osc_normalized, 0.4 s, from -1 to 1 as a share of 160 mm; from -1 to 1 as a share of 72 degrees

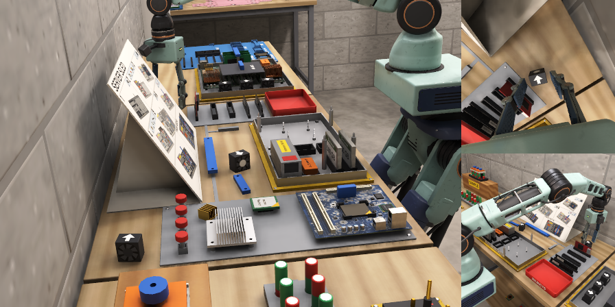R 689 -147 53, 0 0 -100, 91 -41 0, 59. Base. Camera 638 1328 511, -7 -91 -40, -99 10 -6

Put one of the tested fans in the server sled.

[-0.002, -0.001, -0.045, 0.000, 0.000, 0.000, 0.14, 0.000, 0.000, 0.000]
